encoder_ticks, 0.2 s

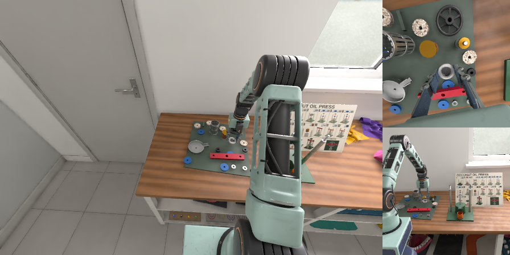R joints 7 49 -1 88 1 42 -8, 581 -77 67, 0 0 -100, -1 -100 0, 43. Torso joints 399. Base. Camera 1 140 737, 70 4 -71, 6 -100 0
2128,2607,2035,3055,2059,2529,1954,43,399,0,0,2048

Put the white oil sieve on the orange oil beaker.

2159,2553,2036,3108,2057,2531,1924,42,399,0,0,2048
